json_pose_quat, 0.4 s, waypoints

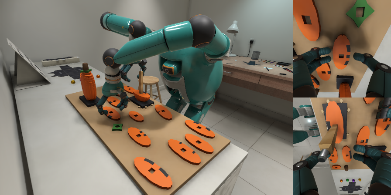R 419 0 933, 1 -16 -99, 100 1 1, 51, tips 0 -35 131, 12 34 133, -12 33 133. L 580 77 844, 1 -14 -99, 100 0 1, 51, tips 0 35 132, 12 -33 132, -12 -33 133. Base. Camera 853 632 1206, -57 -69 -44, -77 63 1
{"right": {"position": [0.419, 0.000, 0.933], "rotation": [0.061, 0.700, 0.710, -0.056], "gripper": 0.051, "thumb": [0.000, -0.035, 0.131], "index": [0.012, 0.034, 0.133], "middle": [-0.012, 0.033, 0.133]}, "left": {"position": [0.580, 0.077, 0.844], "rotation": [0.051, 0.706, 0.705, -0.045], "gripper": 0.051, "thumb": [0.000, 0.035, 0.132], "index": [0.012, -0.033, 0.132], "middle": [-0.012, -0.033, 0.133]}, "base": [0.000, 0.000, 0.000]}

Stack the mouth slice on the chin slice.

{"right": {"position": [0.433, -0.073, 0.892], "rotation": [0.058, 0.665, 0.742, -0.051], "middle": [-0.012, 0.034, 0.133]}, "left": {"index": [0.012, -0.034, 0.132], "middle": [-0.012, -0.034, 0.133]}}
